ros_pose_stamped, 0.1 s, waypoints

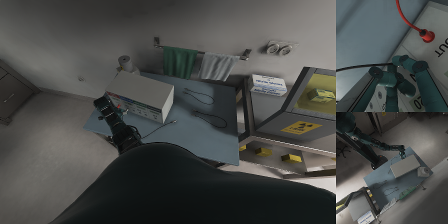R 590 186 57, 49 -33 -81, 67 -45 59, 14, tips 0 29 105, 8 4 153, -8 4 153. Base. Camera 95 -14 812, 50 -11 -86, -22 -98 0
pose: {position: {x: 0.5898, y: 0.1860, z: 0.0568}, orientation: {x: 0.839, y: 0.446, z: 0.145, w: 0.276}}
gripper: {position: 0.0143}
thumb: {thumb_x: 0.0000, thumb_y: 0.0287, thumb_z: 0.1046}
index: {index_x: 0.0078, index_y: 0.0045, index_z: 0.1530}
middle: {middle_x: -0.0075, middle_y: 0.0043, middle_z: 0.1529}
base: {forward: 0.0000, left: 0.0000, turn_left: 0.000}

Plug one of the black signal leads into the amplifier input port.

pose: {position: {x: 0.5959, y: 0.1811, z: 0.0567}, orientation: {x: 0.839, y: 0.445, z: 0.145, w: 0.277}}
gripper: {position: 0.0005}
thumb: {thumb_x: 0.0000, thumb_y: 0.0288, thumb_z: 0.1045}
index: {index_x: 0.0028, index_y: 0.0020, index_z: 0.1490}
middle: {middle_x: -0.0035, middle_y: 0.0018, middle_z: 0.1489}
base: {forward: 0.0001, left: 0.0000, turn_left: -0.001}
